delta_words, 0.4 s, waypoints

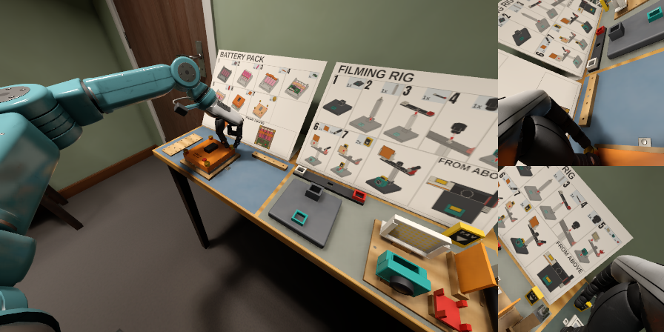R 428 135 59, 0 100 0, 41 0 91, 16, tips 15 25 125, 15 69 126, 6 43 74. L -56 297 445, 0 100 0, -100 0 -7, 3, tips 15 -33 124, 16 -58 126, 7 -45 63. Base. Head 24 41. Camera 351, 0 66 75, 100 0 0

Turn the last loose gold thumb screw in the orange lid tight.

R up 1 tipaway 0 open 1t500499500i500500500m500500499 L down 1 near 1 cw 52 close 3t501487496i502514495m500500500 B500501500 E498500
